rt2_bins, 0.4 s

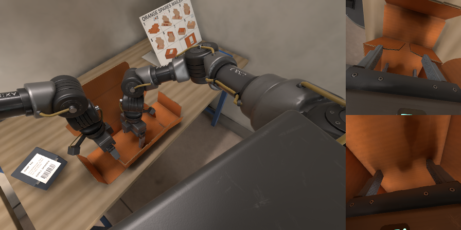R 497 -71 17, -7 25 -97, -96 -27 0, 99. L 459 29 91, -7 -2 -100, 96 27 -7, 90. Base. Camera 105 -38 685, 49 -30 -82, -53 -85 0

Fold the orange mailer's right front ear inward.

0 128 128 128 128 128 128 25 134 130 124 132 115 128 84 128 128 128
